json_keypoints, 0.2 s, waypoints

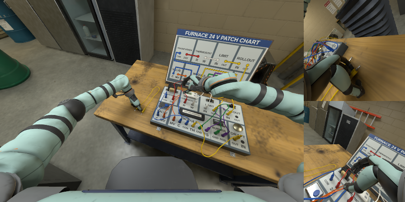R 477 -168 207, 18 35 -92, 98 -6 16, 37, tips 13 15 105, 20 64 105, 5 64 105. L 483 104 -2, 0 0 -100, 63 78 0, 18, tips 14 -17 91, 14 -60 91, 5 -37 62. Base. Head 0 49. Camera 113 -1 587, 59 0 -80, 0 -100 0
{"right": {"points": [455.7, -210.3, 317.6, 448.9, -166.0, 202.7, 504.8, -169.7, 212.0], "thumb": [12.8, 14.6, 104.5], "index": [19.7, 63.7, 105.4], "middle": [5.4, 64.2, 105.5]}, "left": {"points": [483.1, 103.9, 117.7, 495.2, 119.1, -2.3, 471.1, 89.3, -2.4], "thumb": [13.9, -17.2, 90.7], "index": [14.1, -59.6, 91.1], "middle": [5.1, -36.6, 62.2]}, "base": [0.0, 0.0, 0.000], "head": [0.000, 0.851]}

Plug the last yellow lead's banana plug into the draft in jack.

{"right": {"points": [455.7, -211.6, 317.0, 449.1, -166.3, 202.5, 505.2, -170.0, 212.0], "thumb": [12.9, 15.0, 104.5], "index": [19.8, 63.6, 105.4], "middle": [5.4, 65.0, 105.5]}, "left": {"points": [480.0, 101.0, 117.1, 489.4, 112.0, -2.9, 471.3, 89.3, -2.9], "thumb": [14.5, -24.0, 89.2], "index": [15.3, -49.8, 89.0], "middle": [5.1, -36.5, 59.1]}, "base": [0.3, 0.6, 0.000], "head": [0.001, 0.849]}
